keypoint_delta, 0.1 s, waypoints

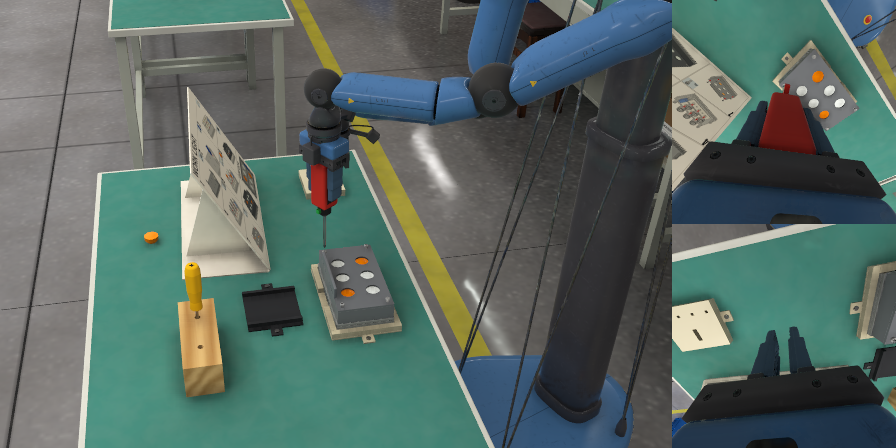R 5 978 1615, 0 100 0, 21 0 -98, 18. L -15 866 1424, 1 100 2, 72 1 -70, 46. Base. Camera 1089, 1 56 83, 100 -1 0

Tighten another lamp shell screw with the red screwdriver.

R502500500499499500499499500 L563492510492501506506501493 B500500500
